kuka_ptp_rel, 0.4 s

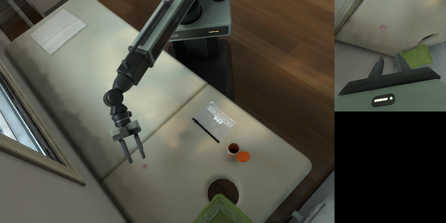R joints 26 87 45 -55 -61, 793 -192 127, 76 28 -58, -35 94 0, 44. Torso joints 426. Camera 1094 147 1081, -46 -20 -87, -5 98 -20

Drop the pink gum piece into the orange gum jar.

PTP_REL {A1 -0.01, A2 0.2, A3 0.04, A4 0.00, A5 -0.05}
SET_torso({t1 -4.3})
